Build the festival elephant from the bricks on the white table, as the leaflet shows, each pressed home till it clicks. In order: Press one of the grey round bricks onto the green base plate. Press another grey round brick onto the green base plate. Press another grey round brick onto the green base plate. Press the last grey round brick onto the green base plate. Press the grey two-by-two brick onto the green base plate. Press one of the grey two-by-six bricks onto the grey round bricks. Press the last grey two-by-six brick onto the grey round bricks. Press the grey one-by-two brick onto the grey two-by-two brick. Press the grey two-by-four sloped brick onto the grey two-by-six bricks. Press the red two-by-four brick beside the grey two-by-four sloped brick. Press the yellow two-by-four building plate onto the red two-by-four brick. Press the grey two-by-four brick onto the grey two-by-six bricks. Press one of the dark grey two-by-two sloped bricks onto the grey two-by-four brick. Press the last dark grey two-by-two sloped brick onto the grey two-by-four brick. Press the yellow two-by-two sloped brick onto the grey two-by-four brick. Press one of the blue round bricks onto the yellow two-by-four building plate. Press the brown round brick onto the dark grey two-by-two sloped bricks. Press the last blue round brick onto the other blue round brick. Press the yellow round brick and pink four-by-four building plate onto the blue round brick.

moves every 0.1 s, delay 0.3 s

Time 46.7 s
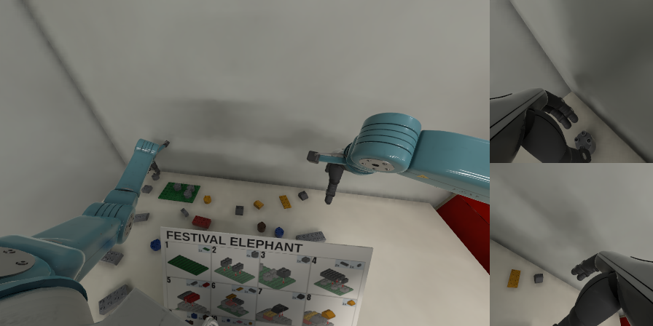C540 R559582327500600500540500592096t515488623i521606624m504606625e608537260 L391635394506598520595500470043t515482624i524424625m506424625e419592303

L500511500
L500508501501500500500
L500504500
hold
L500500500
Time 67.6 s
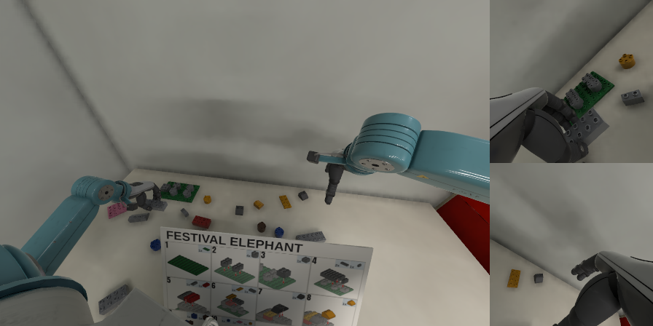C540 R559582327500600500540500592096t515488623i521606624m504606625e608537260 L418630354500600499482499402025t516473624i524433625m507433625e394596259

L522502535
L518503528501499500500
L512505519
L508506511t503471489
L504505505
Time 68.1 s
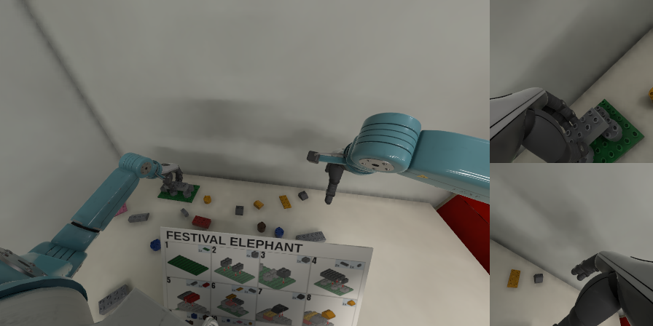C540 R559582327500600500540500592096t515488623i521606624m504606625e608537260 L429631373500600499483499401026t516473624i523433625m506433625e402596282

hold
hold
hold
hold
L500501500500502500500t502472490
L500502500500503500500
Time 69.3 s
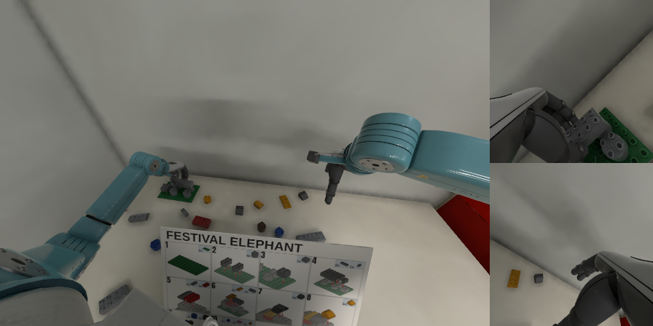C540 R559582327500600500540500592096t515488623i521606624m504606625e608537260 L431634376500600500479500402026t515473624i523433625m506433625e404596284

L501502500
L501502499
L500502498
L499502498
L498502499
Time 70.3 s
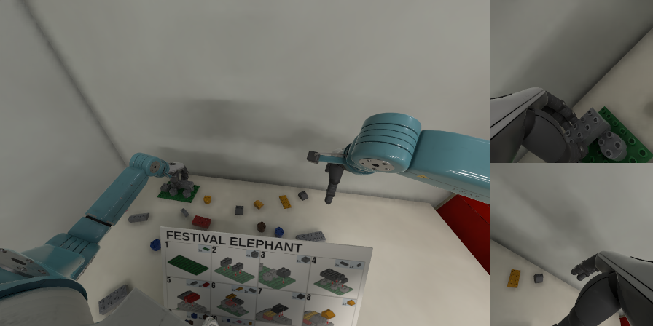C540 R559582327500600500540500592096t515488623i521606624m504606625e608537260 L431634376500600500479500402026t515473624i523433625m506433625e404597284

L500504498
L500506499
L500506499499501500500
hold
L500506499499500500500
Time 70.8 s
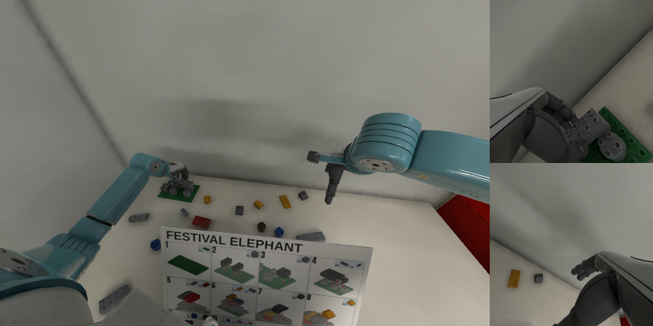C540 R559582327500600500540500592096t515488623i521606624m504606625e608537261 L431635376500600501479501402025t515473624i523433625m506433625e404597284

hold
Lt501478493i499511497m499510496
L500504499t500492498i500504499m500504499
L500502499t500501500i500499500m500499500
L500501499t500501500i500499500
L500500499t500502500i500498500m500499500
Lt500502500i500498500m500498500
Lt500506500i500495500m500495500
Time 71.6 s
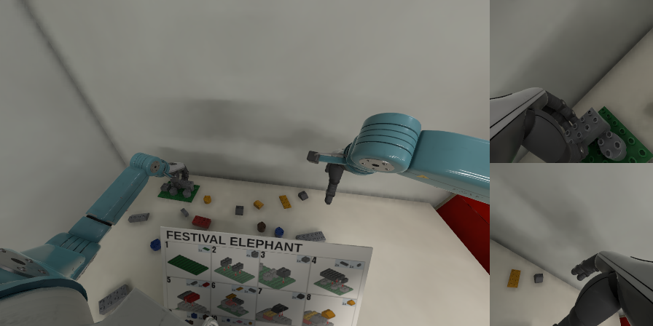C540 R559582327500600500540500592096t515488623i521606624m504606625e608537260 L431634376500600500479500402029t515475624i523431626m506431625e404597284

Li500495500m500493500
Li500497500m500496500
L500499500
L500495500
L500491500
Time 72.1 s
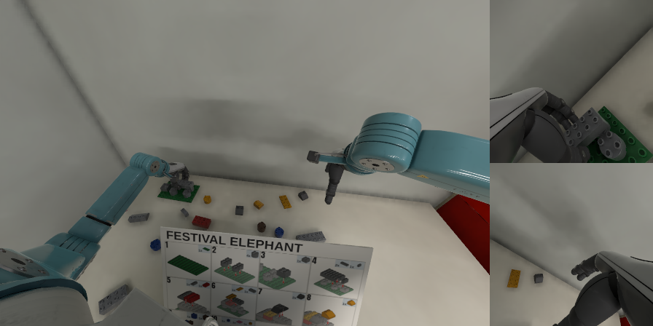C540 R559582327500600500540500592096t515488623i521606624m504606625e608537260 L431635376500600500479500402041t515481624i523425626m506425625e404597284

L500487501
L500485501
L501489506
L503496512
L504500515
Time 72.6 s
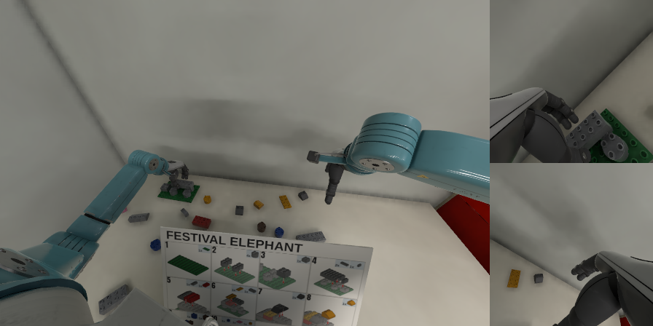C540 R559582327500600500540500592096t515488623i521606624m504606625e608537260 L431630376500600500479500402042t515482624i523425626m506425625e403595285

L503501514
L502504510
L501507505
L500508501
L500507500
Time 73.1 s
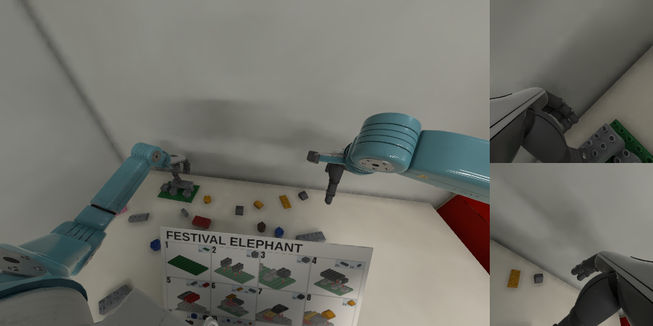C540 R559582327500600500540500592096t515488623i521606624m504606625e608537260 L433629382500600500479500402042t515482624i523425626m506425625e407594291

L500507500
L500508500t500499501
L500511499
L500513499
L500516499
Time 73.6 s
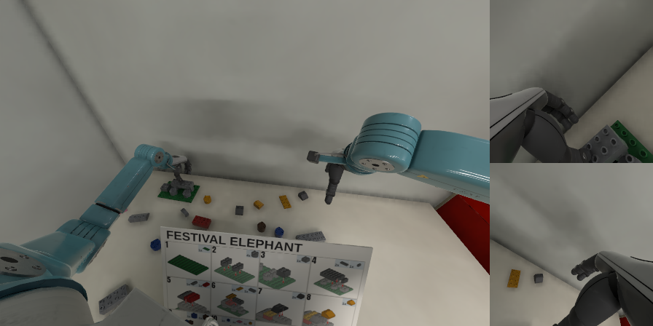C540 R559582327500600500540500592096t515488623i521606624m504606625e608537261 L433631383500600500479500402042t515482624i523425626m506425625e407594292

L500517499t500497500
Lt500496500
Lt500496500
hold
Lt500496500
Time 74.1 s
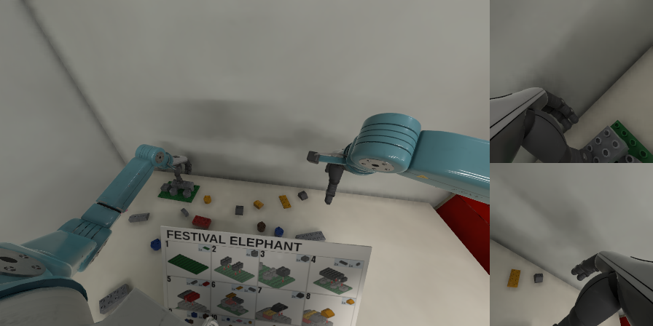C540 R559582327500600500540500592096t515488623i521606624m504606625e608537261 L433632384500600500479500402043t515483624i523425626m506425625e408594293

hold
L500511499
L500507499t500496500
L500502499
L500497499
L500491500
L500485500t501500500
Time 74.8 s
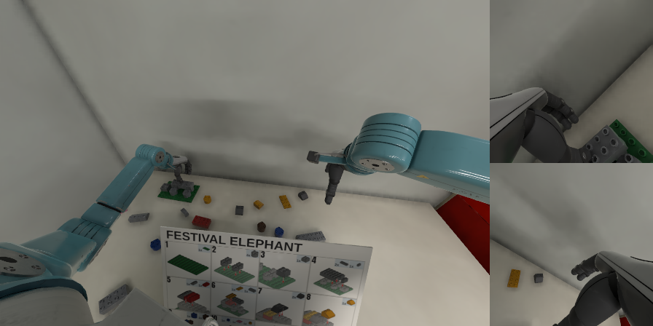C540 R559582327500600500540500592096t515488623i521606624m504606625e608537260 L433632383500600499479499402041t515481624i523425626m506425625e407594292

L500484500t500502500
L500486500
L500492500t500502500
L500497500
hold
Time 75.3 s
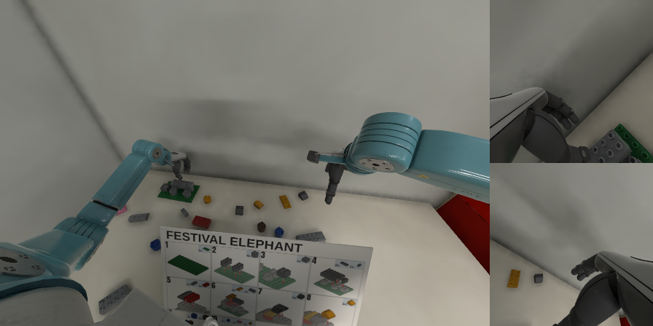C540 R559581327500600500540500592096t515488623i521606624m504606625e608537260 L433625383500600500479500402040t515480624i523425626m506425625e406593292

hold
hold
Le490492501
Le479480502
L500500500e475473503
Le477471505
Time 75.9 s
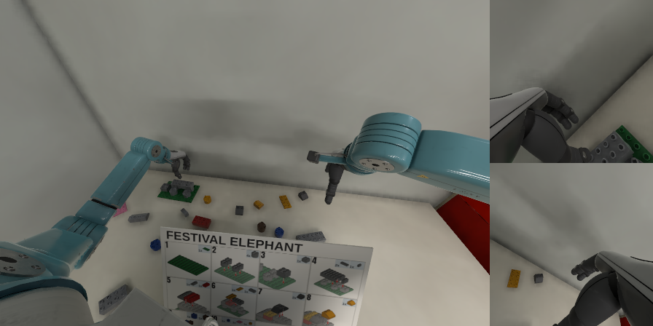C540 R559582327500600500540500592096t515488623i521606624m504606625e608537260 L433624383500600500479500402041t515481624i523425626m506425625e404591293

Le480470505
Le483470506
L500500500e486471506
Le489474506
Le492475506
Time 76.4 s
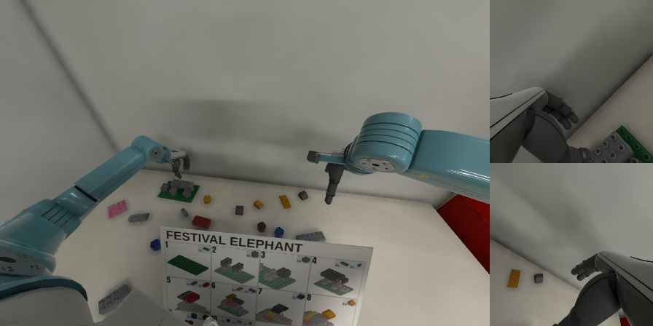C540 R559582327500600500540500592096t515488623i521606624m504606625e608537260 L433624383500600500479500402041t515481624i523425626m506425625e393576295

Le494477505
Le496480505
Le497483504
Le498484505
Le499485505
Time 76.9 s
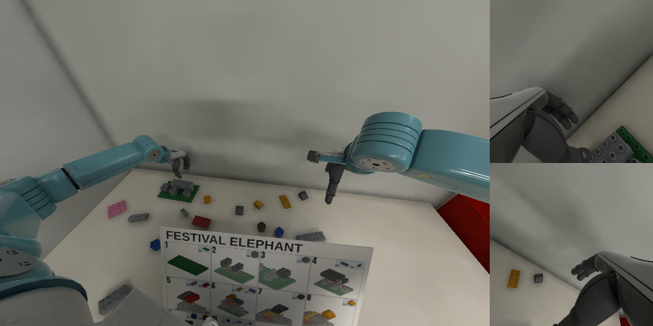C540 R559581327500600500540500592096t515488623i521606624m504606625e608537260 L433624383500600500479500402041t515481624i523425626m506425625e389563299

Le500486505
Le501488505
Le500489503
Le501489504
Le501489504
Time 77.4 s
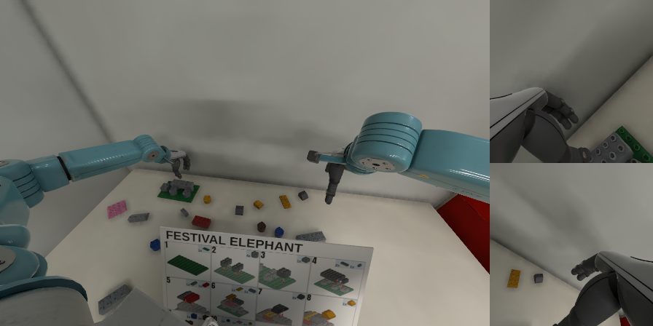C540 R559581326500600500540500592096t515488623i521606624m504606625e608537260 L433624383500600500479500402041t515481624i523425626m506425625e389555301

Le501490503
Le502491504
hold
hold
hold
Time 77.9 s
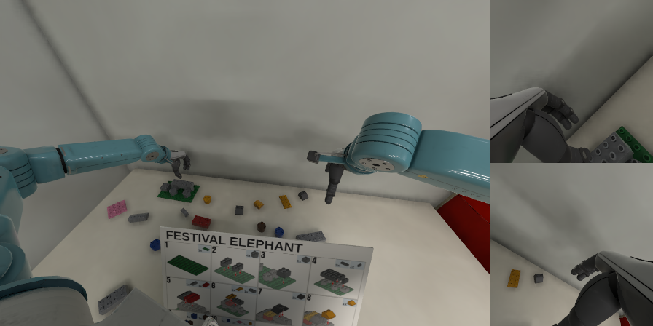C540 R559581326500600500540500592096t515488623i521606624m504606625e608537260 L433624383500600500479500402041t515481624i523425626m506425625e389549303

R507498498 L508499496500502500500t500505500i500495500m500496500
R516497495 L518499491500505500500t500511500i500489500m500490500
R527499491 L529500485500508500500t500515500i500485500m500485500
R536501488 L539502480500511500500t500517500i500483500m500483500
R540500487 L547503475500513500500t500518500i500483500m500483500
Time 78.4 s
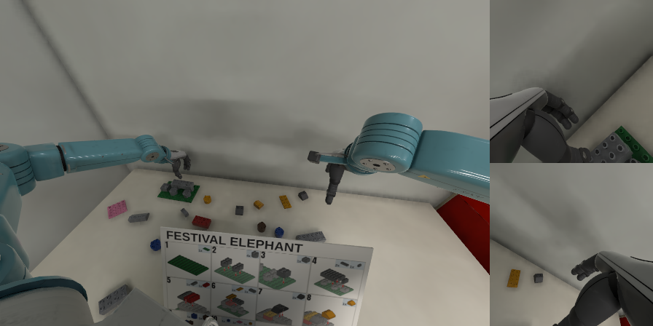C540 R561581326500600500540500592096t515488623i521606624m504606625e611537258 L435624381500600500477500403046t515484624i523422626m506422625e390549303

R540499487 L552504472500514500500t500516499i500486499m500484500
R535498489 L554505471500515500500i500492498m500490500e514505513
R528498491 L555505472500515500500
R519501494 L555505472500515500500
R511504496 L555505471500515500500
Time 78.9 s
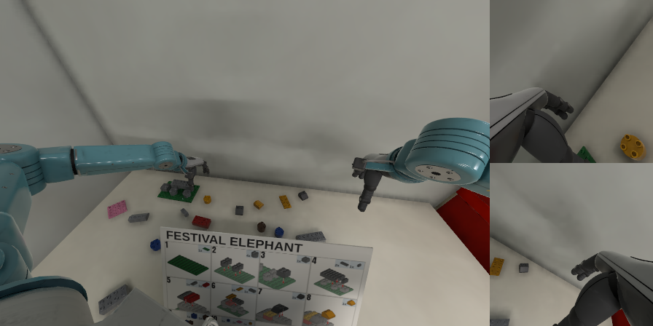C540 R582581319500600500540500592096t515488623i521606624m504606625e622538243 L462626368500600500453500412096t515510623i524396625m506395626e394552308

R505503498 L554505472499515500500
L554504472499515499500e530509518
L555504471500515499500e533508518
L555503471500515500500e537509517
L554503472500515500500e540510515
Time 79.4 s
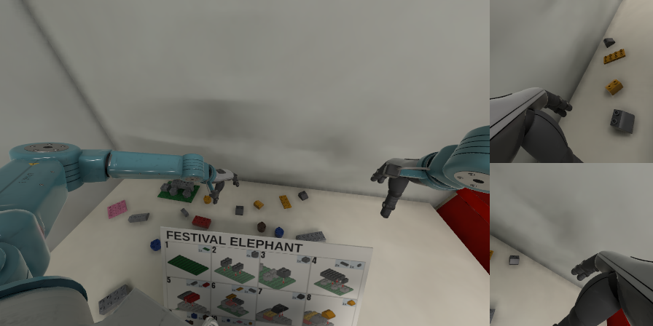C540 R587581317500600500540500592096t515488623i521606624m504606625e625539238 L488628354499600500432500426096t515512623i524394624m506394626e407557317

L554503472500515499500e542509513
L555503472500515499500e545508511
L555503472500515500500e547507508
L554503471500515500500e549506505
L553503472500515500500e549504502
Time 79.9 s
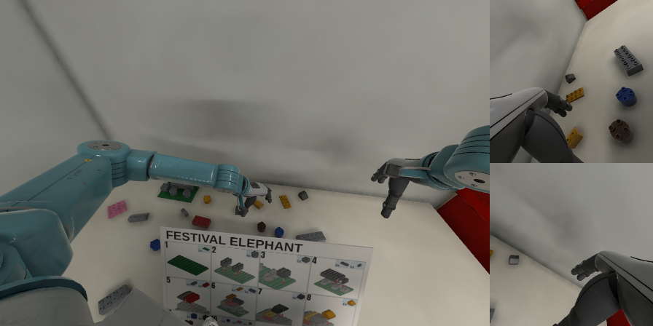C540 R587581317500600500540500592096t515488623i521606624m504606625e625539238 L518630338500600500415500448096t515512623i524394624m506394626e430562324

L550503474500514499500e547503499
L545503476500512499500
L537503480500510500500
L529503485500508500500
L520504490500506499500
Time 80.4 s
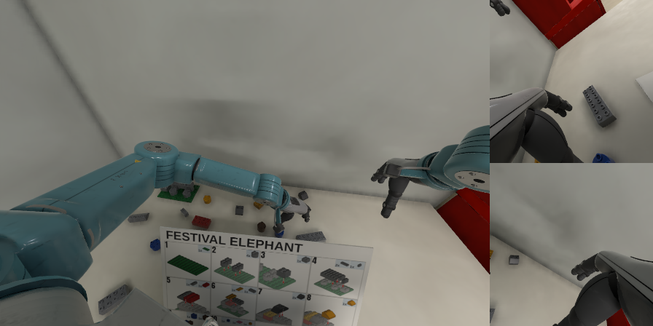C540 R587581317500600500540500592096t515488623i521606624m504606625e625539238 L546632323500600500404500473096t515512623i524394624m506394626e456564325

L512504493500503499500
L506503497
hold
hold
hold
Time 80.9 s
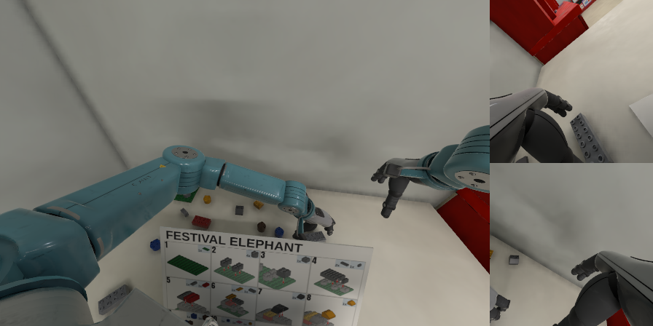C540 R587581317500600500540500592096t515488623i521606624m504606625e625539238 L559634317500600500401500484096t515512623i524394624m506394626e466565322

hold
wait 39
L501506501
L501512502
L501514501
L500513500
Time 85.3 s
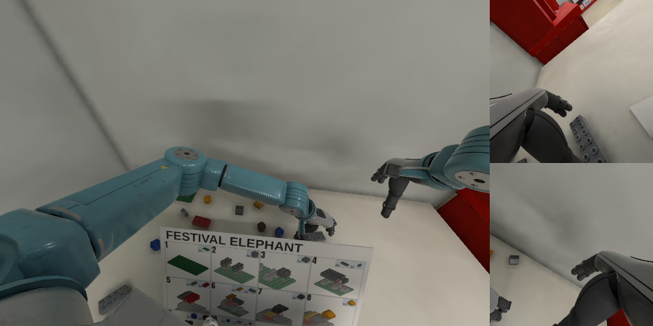C540 R587581317500600500540500592096t515488623i521606624m504606625e625539238 L559635317500600500401500484096t515512623i524394624m506394626e466566322

L500511500
L500508500
L500504500
hold
hold
